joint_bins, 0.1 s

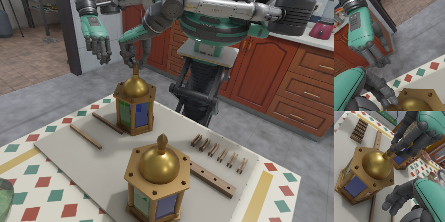R joints 49 71 -30 109 97 -73 -33, 484 -272 220, 5 -1 -100, 49 87 1, 30, tips 15 24 124, 24 69 125, 7 69 125, -10 41 65, -21 39 59. L joints 106 14 -92 74 119 -60 -36, 509 -114 250, -1 -1 -100, 2 100 -1, 12, tips 15 -33 124, 23 -59 125, 6 -61 125, -10 -41 59, -21 -40 54. Torso joints 228. Base. Camera 1015 194 515, -75 -28 -60, -41 91 10

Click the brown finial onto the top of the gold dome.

128 128 128 128 128 128 128 80 128 128 128 128 128 128 128 128 128 128 128 128 128 128 128 128 128 128 128 128 128 128 0 128 128 128 128 128 128 128 128 128 128 128 128 128 128 127 128 128 128 128
